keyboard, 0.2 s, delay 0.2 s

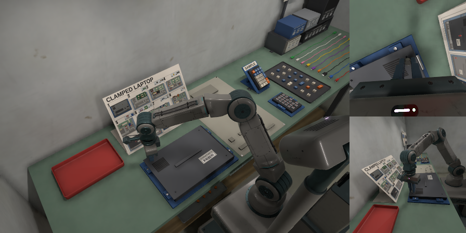R -123 918 616, 0 100 0, -29 0 96, 15. Base. Camera 986, -1 73 68, 100 2 0

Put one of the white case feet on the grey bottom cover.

> d1 f4 w1 x15
